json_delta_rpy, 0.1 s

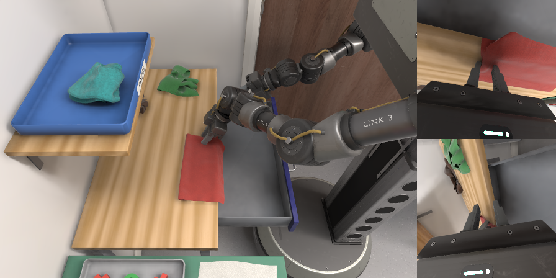R 404 -259 817, 82 0 -57, -57 0 -82, 30. L 522 -96 777, 47 4 -88, -1 100 3, 26. Base. Camera 477 516 1557, 3 -61 -79, -100 -2 -2

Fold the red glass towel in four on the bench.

{"left": {"position": {"x": 0.4, "y": 0.4, "z": 0.0}, "rotation": {"roll": 0.0, "pitch": 0.0, "yaw": -0.1}, "grip": 0.22}}
